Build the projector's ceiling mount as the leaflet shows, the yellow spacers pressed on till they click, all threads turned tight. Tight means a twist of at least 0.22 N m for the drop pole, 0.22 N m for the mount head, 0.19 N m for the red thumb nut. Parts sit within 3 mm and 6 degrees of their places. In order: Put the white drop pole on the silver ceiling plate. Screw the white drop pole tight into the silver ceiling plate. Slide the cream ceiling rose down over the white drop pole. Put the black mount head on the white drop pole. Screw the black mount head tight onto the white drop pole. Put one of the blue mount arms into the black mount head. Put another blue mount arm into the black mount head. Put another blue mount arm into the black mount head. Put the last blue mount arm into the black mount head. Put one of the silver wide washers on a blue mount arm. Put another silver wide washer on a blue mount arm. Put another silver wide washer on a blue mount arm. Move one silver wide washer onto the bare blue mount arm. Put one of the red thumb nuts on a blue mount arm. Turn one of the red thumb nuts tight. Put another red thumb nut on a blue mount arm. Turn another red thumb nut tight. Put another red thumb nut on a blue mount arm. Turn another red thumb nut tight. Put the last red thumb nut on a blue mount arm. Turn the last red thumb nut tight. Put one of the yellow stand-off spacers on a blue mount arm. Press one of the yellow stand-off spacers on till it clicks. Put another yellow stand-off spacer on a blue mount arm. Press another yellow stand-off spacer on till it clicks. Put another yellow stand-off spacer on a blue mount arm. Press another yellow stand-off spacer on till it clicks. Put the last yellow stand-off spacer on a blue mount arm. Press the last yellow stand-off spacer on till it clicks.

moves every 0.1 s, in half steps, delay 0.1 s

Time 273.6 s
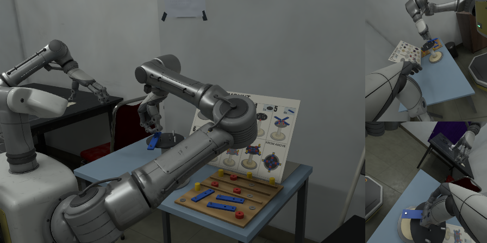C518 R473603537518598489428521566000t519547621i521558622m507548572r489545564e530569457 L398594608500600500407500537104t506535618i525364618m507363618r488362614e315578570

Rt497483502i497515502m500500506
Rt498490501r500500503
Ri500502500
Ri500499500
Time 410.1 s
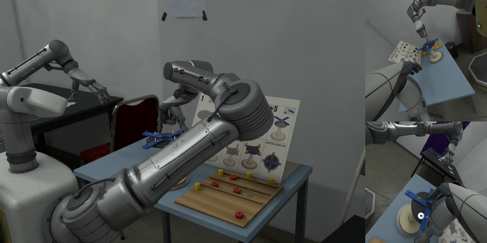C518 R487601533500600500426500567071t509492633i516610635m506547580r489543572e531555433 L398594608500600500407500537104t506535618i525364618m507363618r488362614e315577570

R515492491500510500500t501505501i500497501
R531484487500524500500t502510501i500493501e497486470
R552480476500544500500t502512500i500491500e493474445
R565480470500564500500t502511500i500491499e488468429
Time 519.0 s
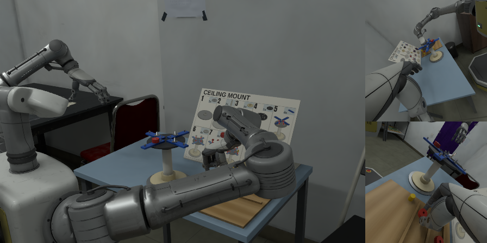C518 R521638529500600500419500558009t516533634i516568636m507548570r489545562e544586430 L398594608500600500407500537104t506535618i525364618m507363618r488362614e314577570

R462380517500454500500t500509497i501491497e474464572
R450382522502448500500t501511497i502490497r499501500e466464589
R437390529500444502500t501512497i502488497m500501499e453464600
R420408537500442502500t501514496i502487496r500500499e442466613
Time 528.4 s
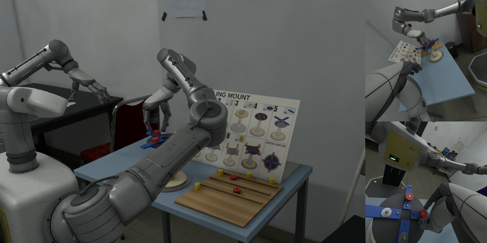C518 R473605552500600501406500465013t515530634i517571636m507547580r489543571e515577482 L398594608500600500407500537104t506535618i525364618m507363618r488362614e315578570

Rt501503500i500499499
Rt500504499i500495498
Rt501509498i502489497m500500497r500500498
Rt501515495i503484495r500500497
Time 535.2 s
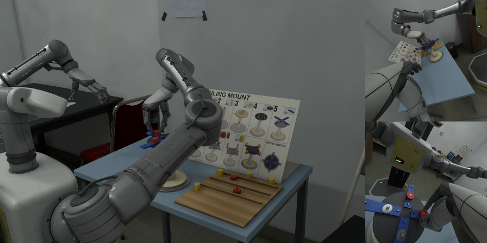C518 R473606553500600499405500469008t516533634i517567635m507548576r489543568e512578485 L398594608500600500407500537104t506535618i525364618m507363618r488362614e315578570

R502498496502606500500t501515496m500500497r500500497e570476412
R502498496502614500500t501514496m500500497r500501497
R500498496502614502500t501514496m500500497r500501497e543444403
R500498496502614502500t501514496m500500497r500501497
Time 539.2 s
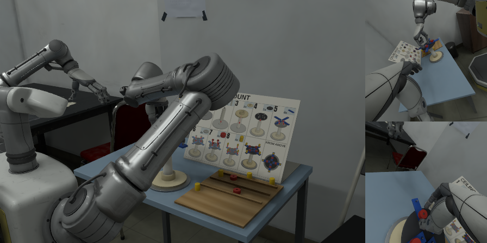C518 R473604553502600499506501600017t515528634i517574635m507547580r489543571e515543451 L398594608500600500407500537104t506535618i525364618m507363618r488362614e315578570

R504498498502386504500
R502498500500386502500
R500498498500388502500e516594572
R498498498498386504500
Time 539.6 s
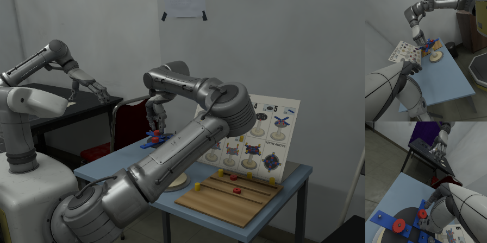C518 R474604553502600500432501573017t515528634i517574635m507547580r489543571e526560454 L398594608500600500407500537104t506535618i525364618m507363618r488362614e315578570

R498498496498386504500e467568600
R498502496498386502500
R498502496498388502500t500501500
R498504496496400500500t501504500i500497500e422522593
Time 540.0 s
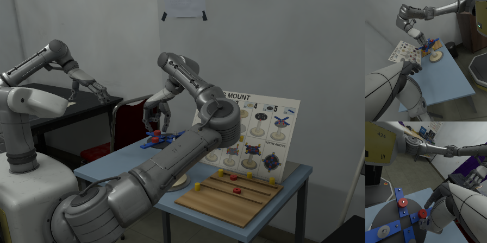C518 R473604553500600501400500502017t515528634i517574635m507547580r489543571e522574472 L398594608500600500407500537104t506535618i525364618m507363618r488362614e315578570

R498506496496420500500
R498502496498454500500i500497500
R500500496498482500500t500503500i499497500
Rt500498500i500497500
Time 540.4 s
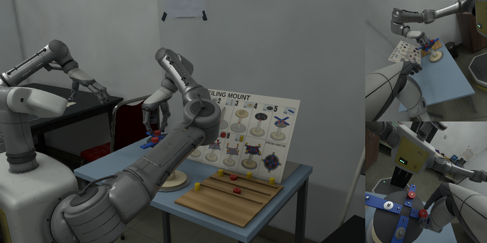C518 R473605553499600501410500456012t515531634i517571635m507547580r489543571e510578486 L398594608500600500407500537104t506535618i525364618m507363618r488362614e315578570

Ri500496500
Rt500502499i500497499
Rt501510498i501492498m500500497r500500498
Rt501515497i502487496r500500497
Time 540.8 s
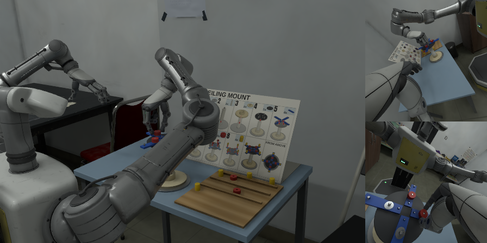C518 R473605553500600500410500456011t515532633i516569635m507547580r489543571e510578486 L398594608500600500407500537104t506535618i525364618m507363618r488362614e315578570

R500494496t500509498i501491497m500500496r500500497
R500486496t500509498m500500497r500500497
R500476496t500509497i501490497m500500497r500500497
R500470496t501511497i502488497m500500497r500500497
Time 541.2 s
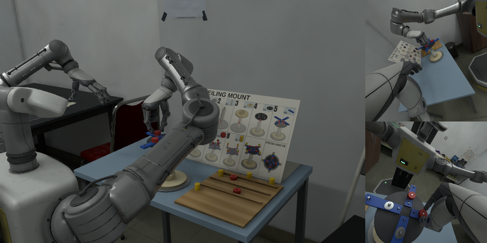C518 R473604553500600500410500456006t516535633i517567634m507547576r489544567e509578486 L398594608500600500407500537104t506535618i525364618m507363618r488362614e315578570

R498478496t500505499i501496499m500500497r500501497
Rt499503500i500498500m500500497r500501497
R500496498t498492503i498508503m499500507r500500507
Rt499495503i499505503r500499508
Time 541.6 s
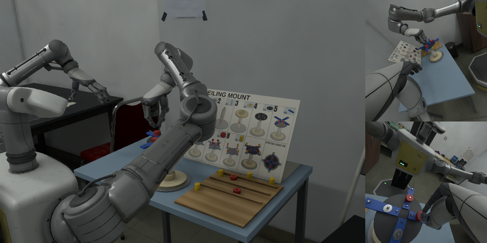C518 R473601553500600500410500456000t518543632i518559633m507547572r489544563e508575487 L398594608500600500407500537104t506535618i525364618m507363618r488362614e315578570

Rt499498502i499502502
Rt500503501i500497501m500500502
Rt501505500i501496500
Rt501505500i501495500
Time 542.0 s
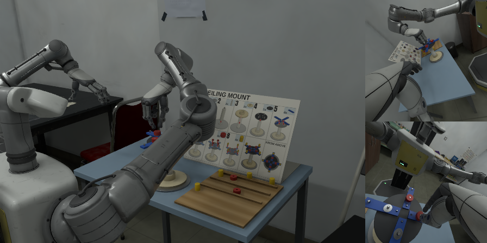C518 R473601553500600500410500456000t517540635i517562636m506547580r489543571e508575487 L398594608500600500407500537104t506535618i525364618m507363618r488362614e315578570

R500498496500498500500t499496500i499503500
R500496496500494500500t499491500i499508500
R500496496500490500500t498488500i499511500
Rt498489500i499511500
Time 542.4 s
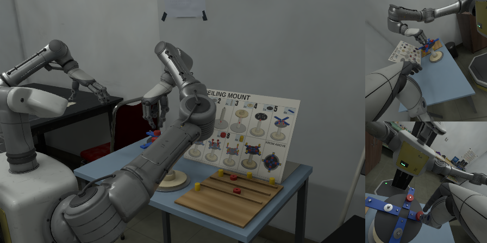C518 R473600553500600500412500453004t516536634i517565635m507547580r489543571e507575487 L398594608500600500407500537104t506535618i525364618m507363618r488362614e315578570

hold
hold
hold
hold
hold
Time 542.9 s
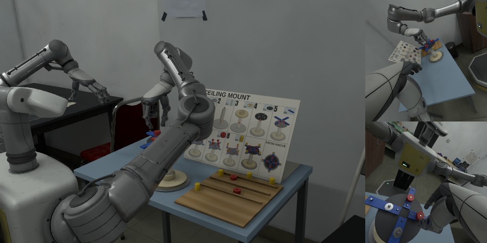C518 R473600553500600500413500451017t515527635i516574636m507547580r489543571e506575488 L398594608500600500407500537104t506535618i525364618m507363618r488362614e315578570

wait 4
R500508498
R500520498
R500526496
R500522496
R498514496
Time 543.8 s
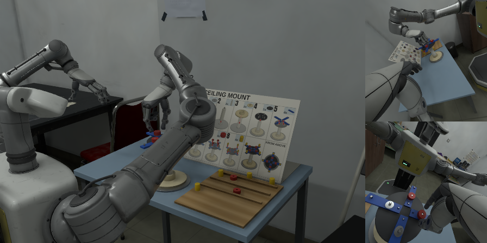C518 R473604553500600500413500451017t515527635i516574636m507547580r489543571e508577488 L398594608500600500407500537104t506535618i525364618m507363618r488362614e315578570

R498504496
R498498496502500500500
Rt501504500i500498500
Rt501507500i500495500
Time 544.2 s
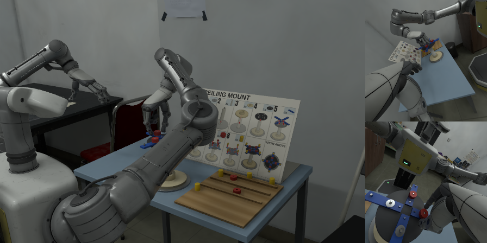C518 R473606553500600500413500451017t515527635i516574636m507547580r489543571e509579487 L398594608500600500407500537104t506535618i525364618m507363618r488362614e315578570

Ri500495500
Rt501505500i500494500
Rt500501499i500498499
Rt501507498i501493498m500500499r500500499
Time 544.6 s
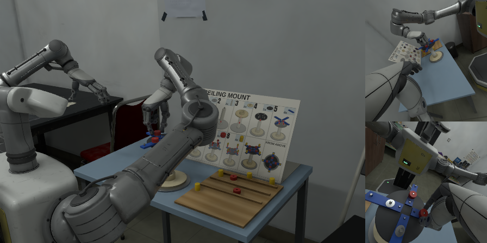C518 R473606553500600500413500451010t516533634i516570636m507547580r489543571e509579487 L398594608500600500407500537104t506535618i525364618m507363618r488362614e315578570

Rt501513496i502487496m500500497r500500497
Rt501517495i502484495m500500496
Rt501516495r500500497
Rt501516495m500500497r500500497
Rt501516495m500500497r500500497
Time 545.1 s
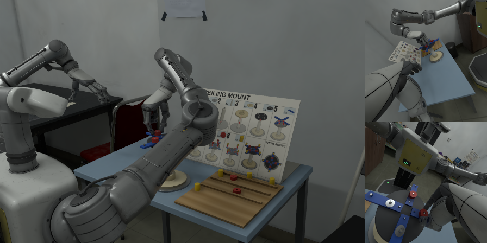C518 R473606553500600500413500451007t516534634i516568635m507547576r489544567e509579487 L398594608500600500407500537104t506535618i525364618m507363618r488362614e315578570

Rt501515495m500500497r500500497
Rt501515495m500500497r500501497
Rt501515495m500500497r500501497
Rt501515495m500500497r500501497
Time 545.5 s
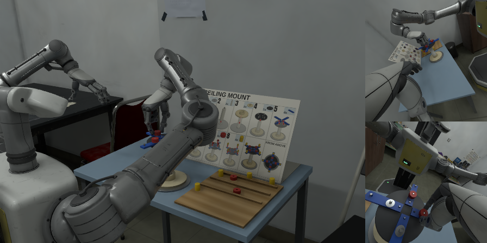C518 R473606553500600500413500451008t516534634i516568635m507547572r489544563e509579487 L398594608500600500407500537104t506535618i525364618m507363618r488362614e315578570

Rt501515495m500500497r500501498
Rt501515495m500501497
R500498496500506500500t501515495r500502499
R500498496500530500500t501515495m500501499
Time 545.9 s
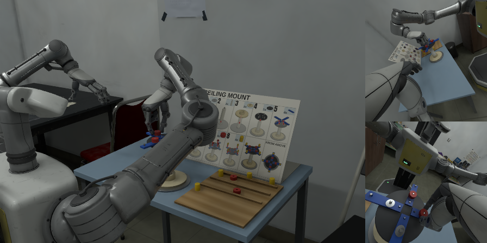C518 R473606553500600500412500452008t516534634i516568635m507548568r489545561e509579487 L398594608500600500407500537104t506535618i525364618m507363618r488362614e315578570

R500498496500560500500t501515495e546494458
R502498496500586500500t501516496
R502498496502604500500t501515496e572480414
R502498496502614500500t501515495
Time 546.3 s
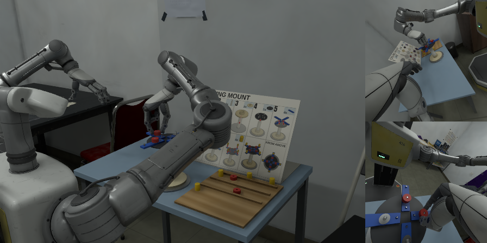C518 R473606553501600499400501496008t516534634i516568635m507549568r489547560e517578479 L398594608500600500407500537104t506535618i525364618m507363618r488362614e315578570

R500498496502616502500t501515495e551450402
R500498498502614502500t501515495
R500498498504614500500t501516495
R500498496504612500500t501516495e482406434
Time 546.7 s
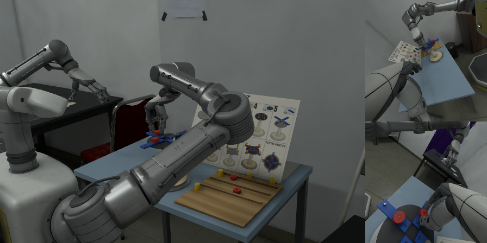C518 R474606553500600498429501570008t516534634i516568635m507549568r489547560e527567460 L398594608500600500407500537104t506535618i525364618m507363618r488362614e315577570

R500496496504610500500t501516496
R500498496502612500500t501516495
R500498498502614500500t501516495
R500498498502614498500t501516495e423434529
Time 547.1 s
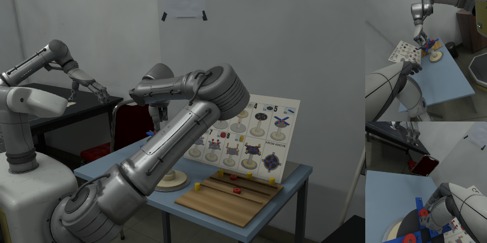C518 R473606553499600499511501599008t516534634i516568635m507549568r489547560e518545451 L398594608500600499407500537104t506535618i525364618m507363618r488362614e315578570

R500496498502614498500t501516495
R500496498500616498500t500516495e396446559
R500496500500616498500t500516495
R500496498498616498500t500516495
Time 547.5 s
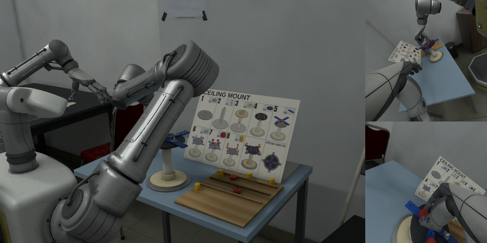C518 R473606553498600500573501568009t516533634i517568635m507549568r489547560e504536457 L398594608500600500407500537104t506535618i525364618m507363618r488362614e315578570

R500496498498616498500t500516495e387488576
R500496498498616498500t500516495i502487496
R500496498498616498500t501517495
R500498498496616498500t501518495e395526575
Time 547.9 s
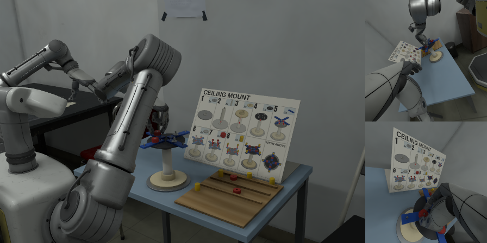C518 R473606553499600501600501493009t516533634i517567635m507549568r489547560e483532471 L398594608500600500407500537104t506535618i525364618m507363618r488362614e315578570

R498496498496614500500t501518495e423544576
R496496498498600500500t501517495e478564568
R500498496498582500500t501513496i502489497e509568557
R503496494498550500500t500504499i501495499
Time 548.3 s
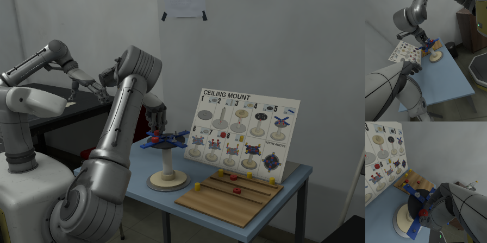C518 R473606553500600501568501427008t516534634i516568635m507549568r489547560e470540484 L398594608500600500407500537104t506535618i525364618m507363618r488362614e315578570

R500494496498520502500t500499500i500500499
R498494496i500501500
R498494496498498502500t500500499
R498494496498474500500i500501500e489488493
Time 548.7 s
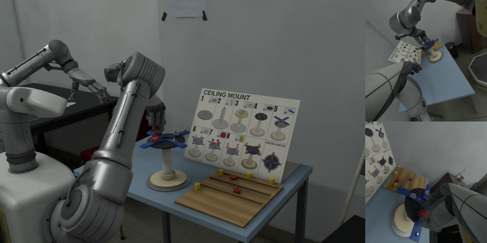C518 R474605553500600501556501417012t515531635i517569635m507549568r489547560e471544488 L398594608500600500407500537104t506535618i525364618m507363618r488362614e315578570

R498494496500444500500t500498500i500502500e482464474
R499494494500416500500t499495500i499504500m500500502r500499503e500452456
R501496494500400500500t499496500m500497505r500499505
R500498496500390500500i500503500m500497506r500499506
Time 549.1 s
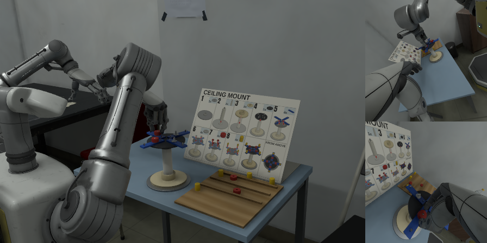C518 R473604553500600500586500449016t515528634i516572635m507548569r489546562e470538482 L398594608500600500407500537104t506535618i525364618m507363618r488362614e315578570

R500498496502386500500m500500507r500499506e574472434
R500498496502386502500m500501505r500498505
R498498496500386502500m500500503r500498504e596498432
R498498496500388502500m500500502
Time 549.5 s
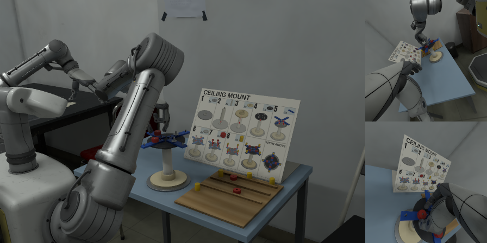C518 R474604553500600499596500527018t515527634i517575635m507547577r489544570e485532469 L398594608500600500407500537104t506535618i525364618m507363618r488362614e315578570

R498498498502388502500m500500502
R500500498502388502500m500500502e610546441
R502500496502386502500m500501502
R502498496502388502500
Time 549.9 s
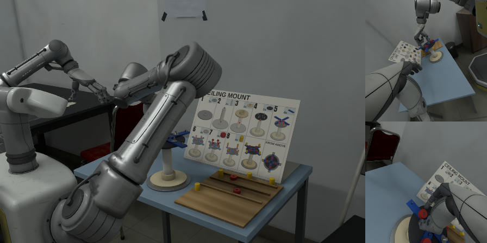C518 R473605553501600499548500588018t515527634i517575635m507546579r489543571e505537456 L398594608500600500407500537104t506535618i525364618m507363618r488362614e315578570

R502498498502388504500e579568475
R502498498500388504500
R502496500500388502500
R502498500500388502500
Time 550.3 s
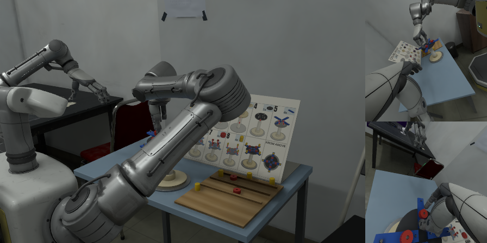C518 R473604552501600499470501595018t515527634i517575635m507547580r489543571e521549450 L398594608500600500407500537104t506535618i525364618m507363618r488362614e315578570

R502498500500388504500
R500498498500386504500
R498500496498386504500e473574596
R498502496498386502500
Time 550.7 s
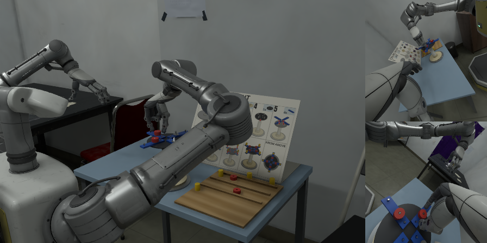C518 R474604553501600501411501545018t515527634i517575635m507547580r489543571e527568461 L398594608500600500407500537104t506535618i525364618m507363618r488362614e315578570

R498502498498388502500t500501500
R498504496498400502500t501504500i500496500e428526592
R498506496496418500500
R498502496496450500500t501504500i500496500
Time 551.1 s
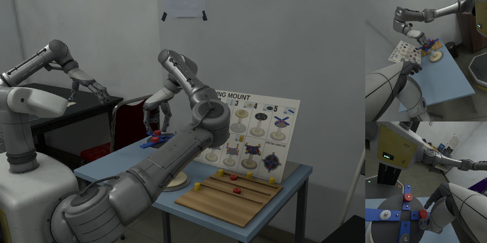C518 R473605553499600501404500473015t515529634i517573635m507547580r489543571e516577480 L398594608500600500407500537104t506535618i525364618m507363618r488362614e315578570

Rt501503500i500496500
R501498494498496500500t500499500i500496500
Ri500495500
Rt500505499i500496499
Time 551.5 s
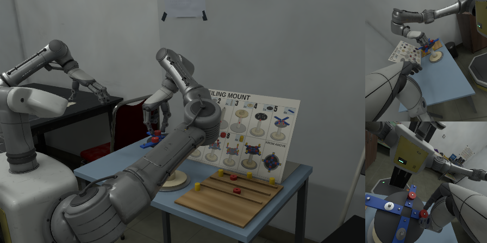C518 R473606553500600500409500459012t515530634i517569636m507547580r489543571e511578485 L398594608500600500407500537104t506535618i525364618m507363618r488362614e315578570

R500500498t501511498i501491497m500500497r500500497
Rt501508499i501494498
Rt500508498i501493498m500500496r500500497
Rt500507498m500500497r500500497
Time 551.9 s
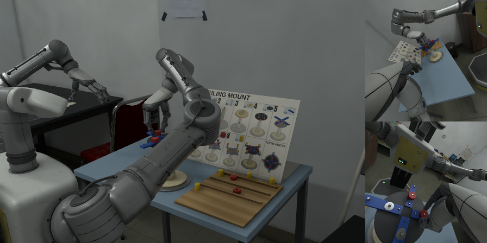C518 R473606553500600500409500459010t515531634i517568635m507547577r489543568e510578486 L398594608500600500407500537104t506535618i525364618m507363618r488362614e315578570

Rt500508498i501492498m500500497r500500497
Rt500508498m500500497r500500497
Rt500508498m500500497r500501497
Rt500509498i501491497m500500497r500501497
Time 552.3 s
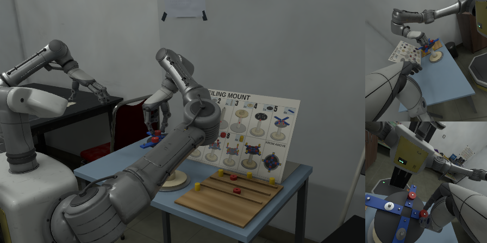C518 R473606553500600500409500459010t515531634i517568635m507548573r489544564e510578486 L398594608500600500407500537104t506535618i525364618m507363618r488362614e315578570

R500498496502502500500t500509498m500500497
R500498496502526500500t500510498m500500497r500501498
R500498498500556500500t500510498m500500497
R500498498500584500500t500510498m500501498r500501499e558484437
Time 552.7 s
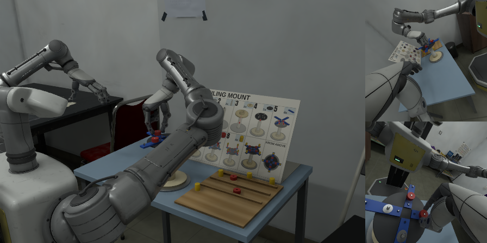C518 R473606553500600500405500470010t515531634i517567635m507548570r489545561e512578484 L398594608500600499407500537104t506535618i525364618m507363618r488362614e315578570

R498498498500602500500t501511497i502489497r500502499
R498498498502610500500t500513496i502487496
R500498498502614502500t501514496i502486496e544450406
R500498498504614502500t501515496i502485496
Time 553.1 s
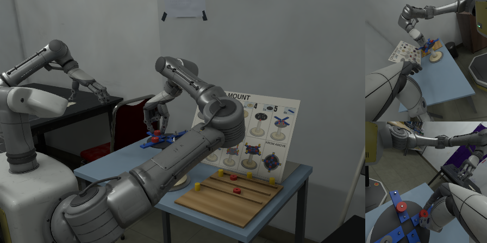C518 R473606553501600499408502540010t515532634i517567635m507549568r489547560e524573468 L398594608500600500407500537104t506535618i525364618m507363618r488362614e315578570

R500498500504614500500t501515496e495408421
R500498500504612500500t501515496
R500498498502612500500t501516495i502486495
R502498498502612500500t501516495
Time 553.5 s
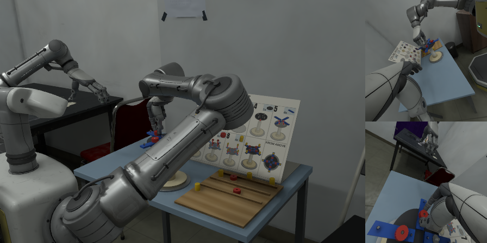C518 R473606554500600499465501594010t515531634i517566635m507549568r489547560e524555452 L398594608500600500407500537104t506535618i525364618m507363618r488362614e315578570

R502498498502614500500t501516495e427420510
R502498498502614498500t501516495
R502498498502614498500t501516496
R502498498500614496500t501516496e394452559
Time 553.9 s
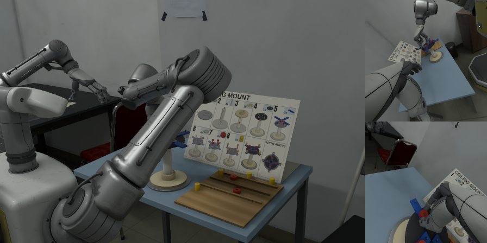C518 R473606554499600499543501590010t515532634i517567635m507549568r489547560e510539453 L398594608500600500407500537104t506535618i525364618m507363618r488362614e315578570

R502498498500614496500t501516496
R502496498500614496500t501516496e383476570
R502496498498614498500t501517495
R502496496498614498500t501517495i502487496
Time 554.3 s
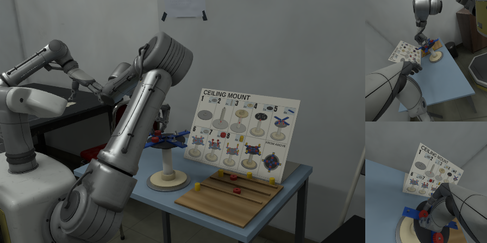C518 R474606554499600501595501531010t515531634i517566635m507549568r489547560e490531464 L398594608500600500407500537104t506535618i525364618m507363618r488362614e315578570

R502498496498614498500t501517495e407524578
R502498496498614498500t501517495
R500496496498612498500t501517495
R500496496498598500500t501517495e486568567
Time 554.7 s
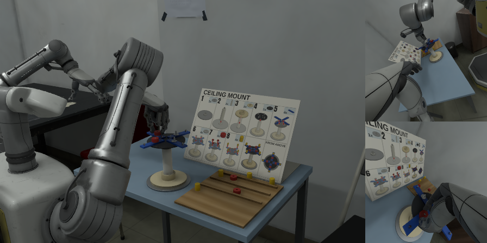C518 R474606553500600501588501453010t515531634i517566635m507549568r489547560e472534478 L398594608500600500407500537104t506535618i525364618m507363618r488362614e315578570

R500496496498580500500t501513497i502489497e513568555
R503496494498550500500t500504499i501495499
Rt500499500i500499500
Rt500499500i500501500
